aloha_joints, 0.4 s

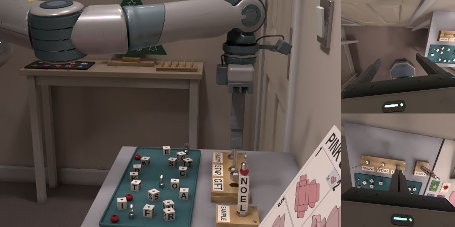R joints 82 51 -75 64 -98 95 -159, 701 -525 122, 0 0 -100, -18 -98 0, 2. L joints 109 7 -94 63 108 -97 57, 691 -3 314, 0 0 -100, 0 -100 0, 128. Torso joints 651. Camera 485 -1440 468, 8 95 -29, 100 -9 0
[1.904, 0.123, -1.640, 1.106, 1.877, -1.693, 0.992, 1.00, 1.439, 0.899, -1.315, 1.111, -1.718, 1.665, -2.768, 0.02, 0.651]

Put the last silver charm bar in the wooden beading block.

[1.904, 0.123, -1.639, 1.107, 1.877, -1.693, 0.992, 1.00, 1.416, 0.898, -1.317, 1.110, -1.722, 1.641, -2.768, 0.00, 0.651]
